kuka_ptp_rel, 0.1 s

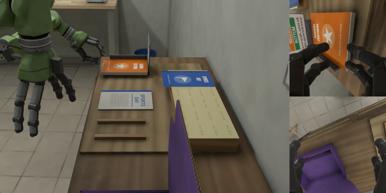R joints -11 19 88 9 67 -156 -13, 568 -105 266, 0 0 -100, 0 100 0, 126, tips 18 -74 147, 18 74 147, -18 74 147, -18 -74 147. L joints 80 -31 61 73 69 -90 -33, 318 596 88, 71 28 -64, -60 -24 -76, 30, tips 19 23 147, 18 -23 147, -18 -23 147, -18 22 146. Torso joints 768. Base. Camera 969 -574 644, -29 81 -50, 94 34 2

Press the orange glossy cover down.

L: PTP_REL {A1 -0.61, A2 0.61, A3 -0.19, A4 -0.44, A5 -0.45, A6 0.53, A7 0.23}
L: GRIP(30.2)
